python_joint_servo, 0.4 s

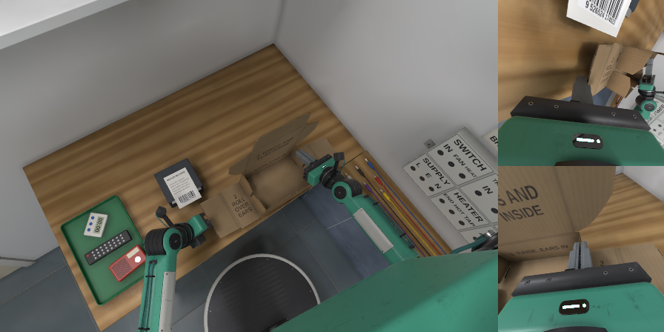R joints -21 14 -2 99 47 -13 -29, 497 -287 915, 90 19 -39, 16 -98 -11, 2. L joints -7 18 -22 103 48 -68 28, 403 86 899, 11 -63 -77, 14 -76 64, 0. Torso joints 905. Camera 241 116 1839, 29 -22 -93, -42 -90 8
right.servo_j([-0.360, 0.247, -0.034, 1.728, 0.812, -0.224, -0.511])
right.gripper.move(0.002)
left.servo_j([-0.122, 0.314, -0.384, 1.798, 0.844, -1.195, 0.484])
left.gripper.move(0.000)
torso.move(0.905)

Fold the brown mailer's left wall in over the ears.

right.servo_j([-0.362, 0.191, -0.022, 1.721, 0.719, -0.205, -0.565])
right.gripper.move(0.000)
left.servo_j([-0.062, 0.210, -0.464, 1.789, 0.727, -1.223, 0.588])
left.gripper.move(0.040)
